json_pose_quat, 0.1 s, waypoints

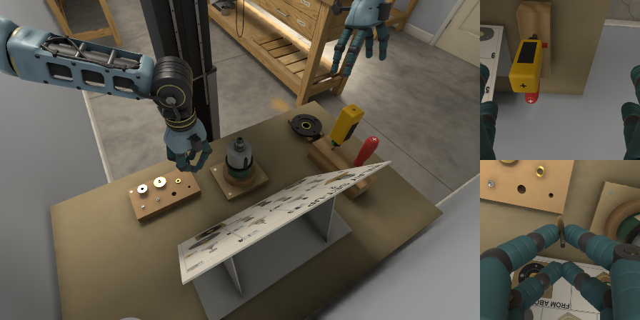R 307 -259 976, 1 0 -100, 1 100 0, 1, tips 19 -7 131, 19 10 131, -19 7 130, -19 -4 130. L 426 183 1122, 30 -4 -95, 15 99 0, 112, tips 19 66 131, 19 -66 131, -19 -66 131, -19 66 131. Base. Camera 631 -408 1442, -43 42 -80, 67 74 2
{"right": {"position": [0.307, -0.259, 0.976], "rotation": [0.004, 0.003, 1.000, 0.001], "gripper": 0.001, "thumb": [0.019, -0.007, 0.131], "index": [0.019, 0.010, 0.131], "middle": [-0.019, 0.007, 0.130], "ring": [-0.019, -0.004, 0.130]}, "left": {"position": [0.426, 0.183, 1.122], "rotation": [0.154, 0.073, 0.985, -0.011], "gripper": 0.112, "thumb": [0.019, 0.066, 0.131], "index": [0.019, -0.066, 0.131], "middle": [-0.019, -0.066, 0.131], "ring": [-0.019, 0.066, 0.131]}, "base": [0.000, 0.000, 0.000]}

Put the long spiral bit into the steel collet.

{"right": {"position": [0.320, -0.223, 1.033], "rotation": [-0.001, -0.064, 0.998, -0.001], "gripper": 0.000, "thumb": [0.019, 0.003, 0.127], "index": [0.019, -0.007, 0.123], "middle": [-0.019, -0.007, 0.124], "ring": [-0.019, 0.010, 0.123]}, "left": {"position": [0.426, 0.184, 1.122], "rotation": [0.155, 0.070, 0.985, -0.014]}}
